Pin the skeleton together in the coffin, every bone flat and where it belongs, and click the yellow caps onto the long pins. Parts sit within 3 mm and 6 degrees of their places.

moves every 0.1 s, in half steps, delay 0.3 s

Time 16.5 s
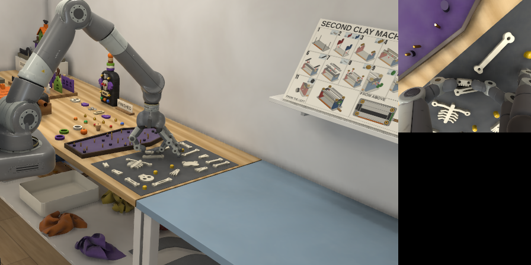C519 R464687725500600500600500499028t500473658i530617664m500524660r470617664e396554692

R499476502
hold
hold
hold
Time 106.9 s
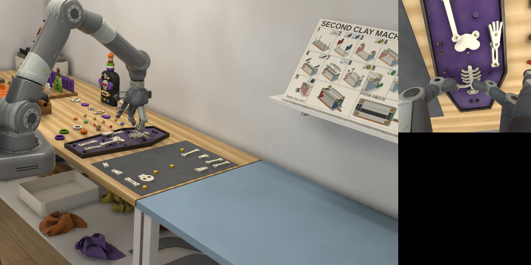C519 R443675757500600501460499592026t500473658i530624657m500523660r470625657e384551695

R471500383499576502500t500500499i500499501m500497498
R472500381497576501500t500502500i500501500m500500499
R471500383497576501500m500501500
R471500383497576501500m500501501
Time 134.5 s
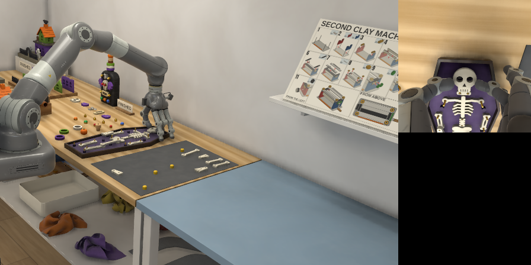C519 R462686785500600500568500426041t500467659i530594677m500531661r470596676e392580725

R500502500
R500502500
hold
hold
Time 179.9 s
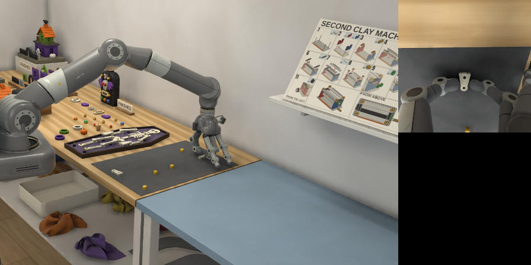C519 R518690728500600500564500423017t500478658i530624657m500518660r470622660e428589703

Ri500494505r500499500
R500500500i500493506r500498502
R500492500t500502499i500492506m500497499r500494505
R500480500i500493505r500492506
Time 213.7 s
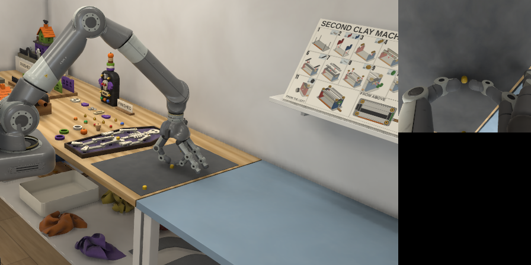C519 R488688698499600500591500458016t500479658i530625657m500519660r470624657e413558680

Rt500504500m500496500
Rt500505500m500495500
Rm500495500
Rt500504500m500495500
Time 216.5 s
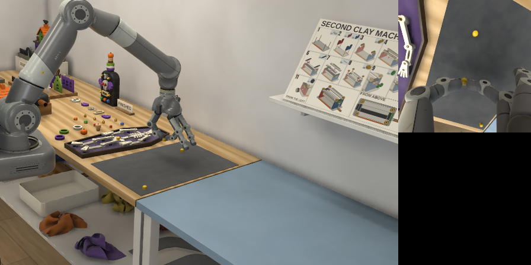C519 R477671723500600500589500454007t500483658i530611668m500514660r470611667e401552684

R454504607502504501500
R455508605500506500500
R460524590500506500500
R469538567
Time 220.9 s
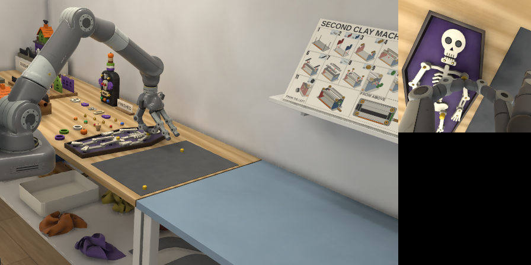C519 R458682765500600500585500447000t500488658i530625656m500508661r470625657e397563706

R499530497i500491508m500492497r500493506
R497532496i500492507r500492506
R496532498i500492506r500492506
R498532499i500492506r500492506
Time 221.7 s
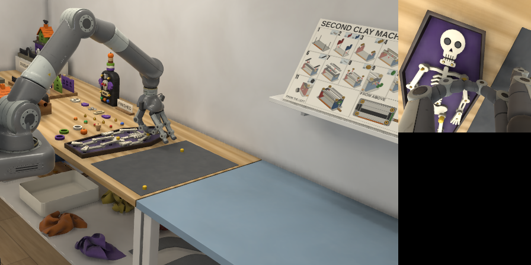C519 R459683765500600501585500447000t500488654i530609670m500507657r470610669e398564706

R496494498i500499501r500494503
R498494499t500501500i500503498m500497499r500503498
R500494500t500497500i500510492m500505500r500514491
R500498500t500493501i500508494m500510501r500516490
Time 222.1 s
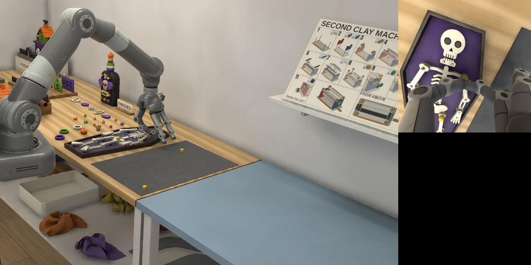C519 R458682765500600500585500447000t500488657i530608670m500506659r470600674e397563706

R500502500i500517486m500509501r500516489
R501506498r500513490
R501508498i500511491m500503500
R500508500t500499500i500505496
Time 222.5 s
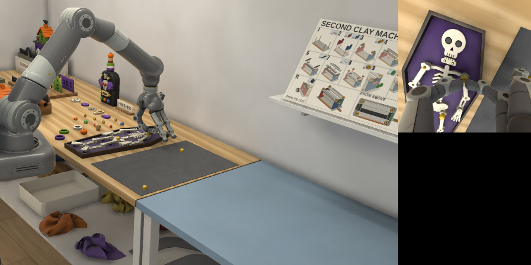C519 R458682765500600500585500447005t500484658i530613667m500513660r470614666e397563706

R500506500r500502498
R500504500
Ri500501499
Rr500502498
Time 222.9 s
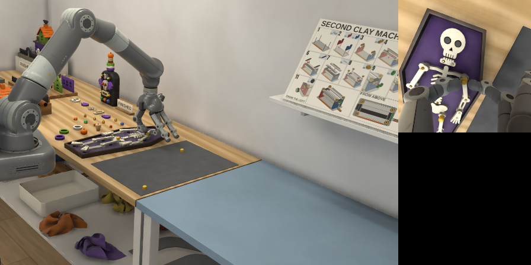C519 R458683765500600500585500447012t500481658i530625657m500517660r470624658e398563706

Rt500505500m500495500r500502498
hold
Rm500495500
Rt500500499m500498499
Rt500502498i500500499m500495497r500501499
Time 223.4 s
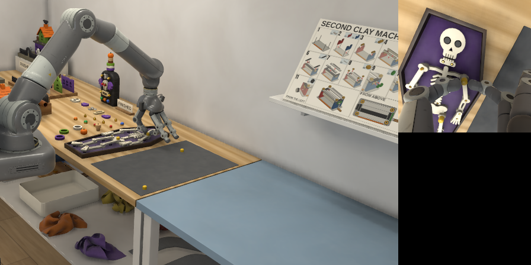C519 R458684765500600500585500447011t500482658i530623658m500516660r470623659e398564706

Rt500503497i500496503m500493495r500497502
R500498500t500505497i500492506m500492496r500493506
R500494500i500493506r500492506
Ri500495503r500494504
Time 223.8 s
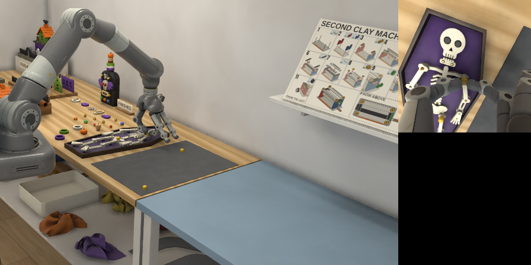C519 R458684765500600500585500447007t500483658i530621660m500514660r470621660e398564706

R500494500t500506497i500498502m500492496r500495503
Ri500497502r500494504
Ri500493504m500491495r500492505
Ri500494503
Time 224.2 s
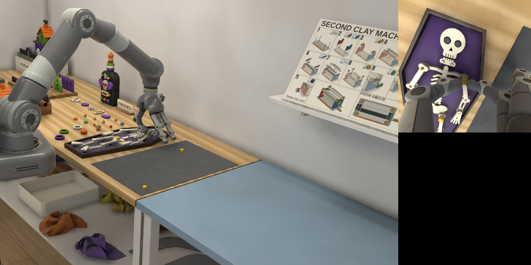C519 R458683765500600500585500447007t500483658i530610669m500513661r470610668e398563706

hold
Ri500495502r500497501
R500498500t500503498i500498501m500495497r500499500
R500500500t500500499i500502499m500499500r500502499
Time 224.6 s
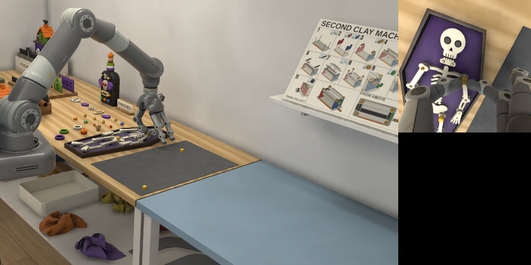C519 R458683765500600500585500447007t500483659i530601673m500513661r470601674e398563706

Rt500498500i500503499m500502500
Rt500497500m500503500
Rt500495500m500505500
Rt500497500i500510494r500510494
Ri500514491m500503499r500513491
Ri500515489m500501499r500511492
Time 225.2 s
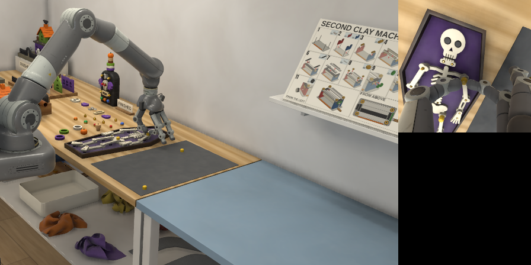C519 R458683765500600500585500447009t500482658i530604672m500515661r470604672e398563706

Ri500510491
Ri500508493r500506495
Ri500505496r500506495
R501490498500498500500i500503497
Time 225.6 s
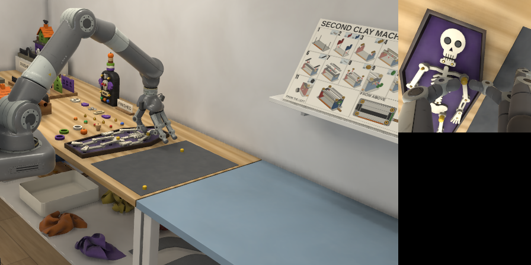C519 R458683765500600500585500447016t500479658i530618663m500519660r470613667e398563706

R501476498i500504497
R521466486500482500500r500505496
R552466468500454500500
R578474452500434500500r500505496
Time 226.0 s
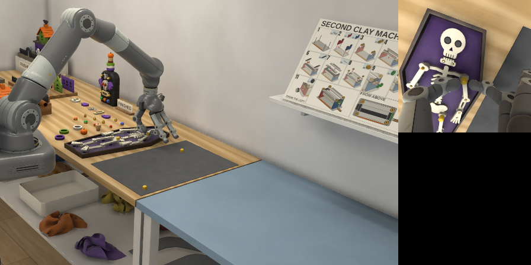C519 R458683765500600500585500447016t500479658i530622659m500518660r470615666e397563706

R587486443500426500500r500505496
R588496444500422500500r500505496
R589502442500422500500r500505495
R587506443500424500500r500504496
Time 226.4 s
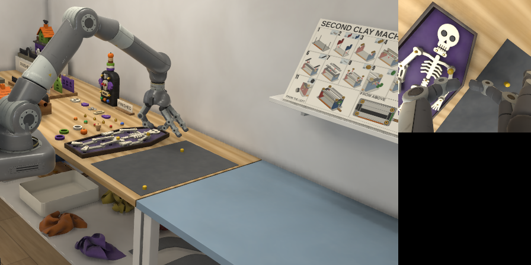C519 R471675757500600500599500483016t500479658i530624657m500518660r470618663e405562698

R577516449500432500500r500504496
R560530461500446500500
R533534478500470500500
R513528493500490500500
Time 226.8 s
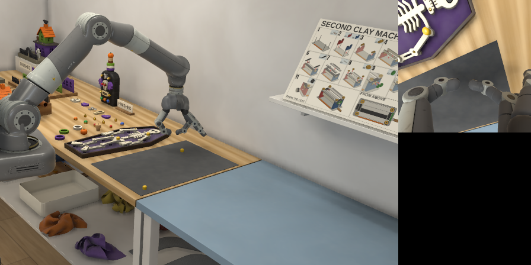C519 R488676746500600500594500535016t500479658i530624657m500518660r470620661e415566693

R501516498
R500508500
hold
hold
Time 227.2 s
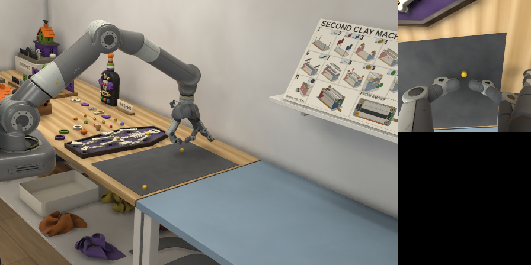C519 R497682740499600500582501558016t500479658i530624657m500518660r470621661e423571690

hold
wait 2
R497510501
R496520503
R497524501
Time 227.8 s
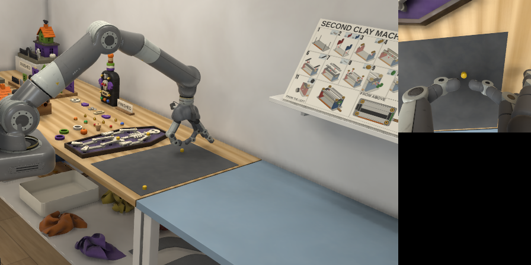C519 R497683740500600500582500558016t500479658i530624657m500518660r470621661e423572691

R497524501
R500518500
R502510501
R500504500
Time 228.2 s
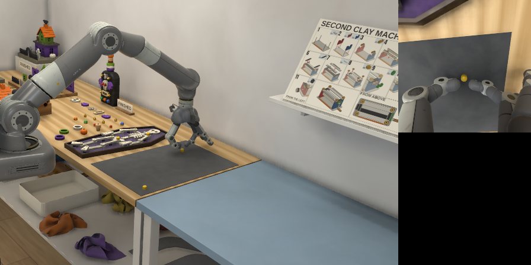C519 R496687740499600500582501558016t500479658i530624657m500518660r470621661e424573692

hold
R500500500
Rt500505499m500496500r500504496
Rm500495500
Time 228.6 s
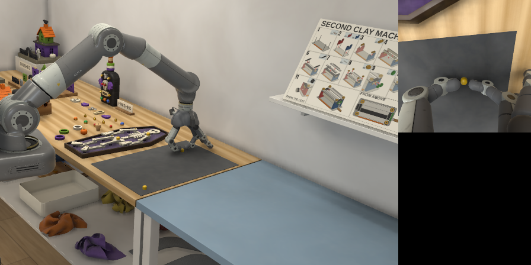C519 R496690741500600500582500558016t500479658i530624657m500518660r470621661e424574692

Rt500505500m500495500
Rt500504500m500495500
Rt500501500m500498500
Rt500500499i500498502m500497498r500503497
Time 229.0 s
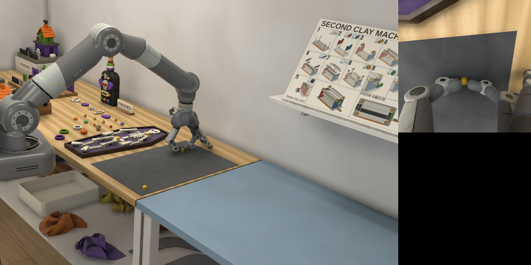C519 R496690741500600500582500558008t500483658i530624657m500514660r470620661e424574692

R500500500i500493506r500501499
R500492500t500502498m500496498r500499500
R500480500i500493506m500497499r500499500
R500466500t500502499i500494504
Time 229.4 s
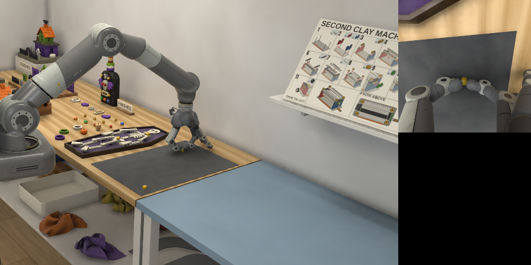C519 R496690741500600500582500558007t500483658i530622659m500513660r470619662e424574692

R500454500
R500454500r500504497
R500462500i500497502
R500478500
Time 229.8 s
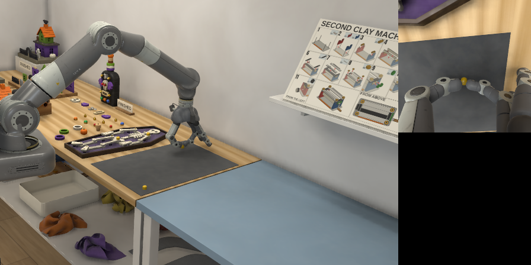C519 R496683741500600500582500558007t500483658i530613666m500513660r470612667e422571691

hold
R500500500
hold
R498496499
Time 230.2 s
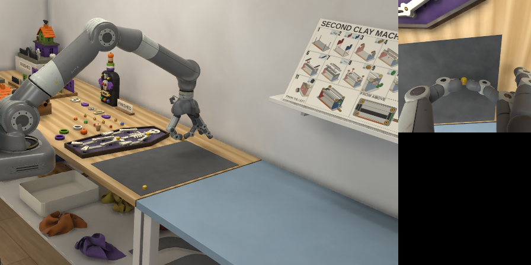C519 R496677741500600500582500558007t500483658i530611668m500513660r470615666e421569690

R493486505500496500500
R481474515500492500500
R453472537500484500500
R423478560500474500500
R405488573498468499500
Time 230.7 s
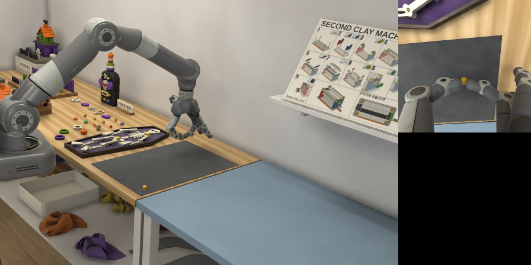C519 R495675741500600500580500559007t500483658i530610668m500513660r470615665e419568690

R402496576498466499500
R401500578500464500500
R399500577500464500500
R399500577500466500500
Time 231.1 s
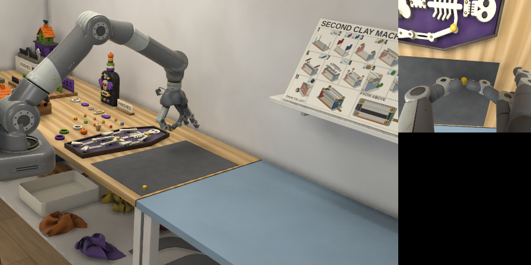C519 R478671755500600500567500574007t500483658i530610668m500513660r470615665e411563693

R402504576502466501500
R413520566501470503500
R430534555499476502500
R458540535500484500500
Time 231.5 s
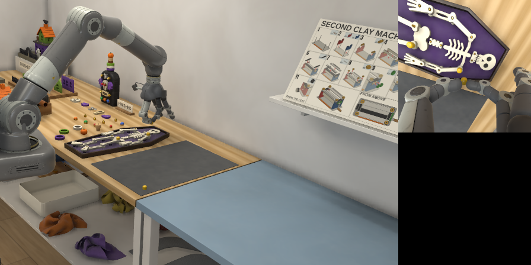C519 R455671772501600500544500590007t500483658i530610668m500513660r470615665e403562699

R481536515
R495522502
R501510498
R501504498
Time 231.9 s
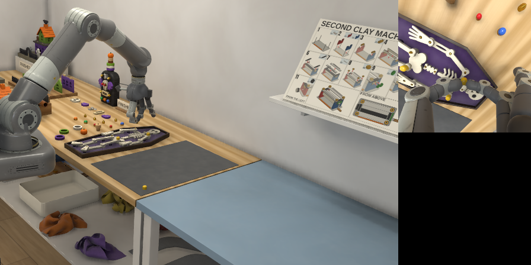C519 R442679783500600499529501596007t500483658i530610668m500513660r470615665e402565705

hold
hold
hold
hold
